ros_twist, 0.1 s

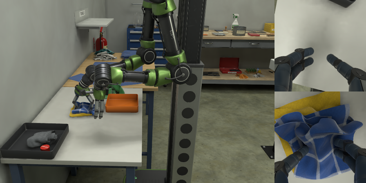R 468 -79 24, -2 1 -100, -100 1 2, 51, tips 0 -33 146, 12 35 147, -12 35 146. L 336 207 133, 12 0 -99, 24 -97 3, 26, tips 0 22 146, 12 -22 147, -12 -21 147. Base. Camera 141 1305 686, 0 -93 -37, -100 -1 1

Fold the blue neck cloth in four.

right_twist: {linear: {x: 0.000, y: 0.004, z: -0.006}, angular: {x: 0.00, y: 0.00, z: 0.00}}
right_gripper: {position: 0.032}
right_thumb: {thumb_x: 0.000, thumb_y: 0.013, thumb_z: 0.000}
right_index: {index_x: 0.000, index_y: 0.000, index_z: 0.000}
right_middle: {middle_x: 0.000, middle_y: 0.000, middle_z: 0.000}
left_twist: {linear: {x: 0.000, y: 0.000, z: 0.000}, angular: {x: 0.00, y: 0.00, z: 0.00}}
left_gripper: {position: 0.026}
left_thumb: {thumb_x: 0.000, thumb_y: 0.000, thumb_z: 0.000}
left_index: {index_x: 0.000, index_y: 0.000, index_z: 0.000}
left_middle: {middle_x: 0.000, middle_y: 0.000, middle_z: 0.000}
cmd_vel: {linear: {x: 0.000, y: 0.000}, angular: {z: 0.00}}
